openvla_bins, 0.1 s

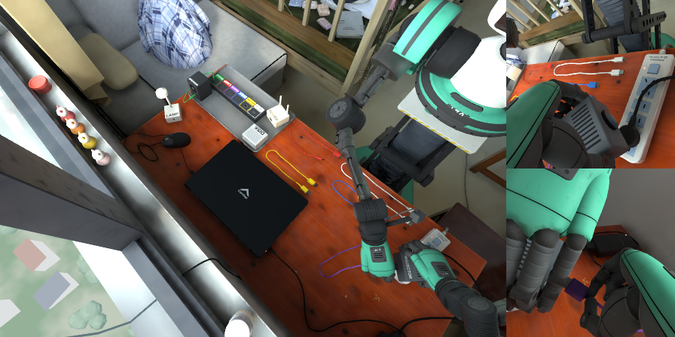R 367 276 722, 36 44 82, 0 88 -47, 0, tips 17 37 106, 19 53 109, 6 45 63, -10 43 56, -22 42 51. L 448 269 695, 2 42 91, -5 91 -41, 69, tips 19 -6 125, 22 -90 126, 5 -90 125, -12 -90 122, -26 -92 108. Base. Camera 878, -3 -41 -91

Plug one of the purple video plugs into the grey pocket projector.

129 128 128 128 128 128 0 128 128 128 128 128 128 128 128 128 128 128 128 128 128 128 128 128 128 128 128 128 144 128 128 128 128 128 128 128 128 128 128 128 128 128 128 128 128 128 128
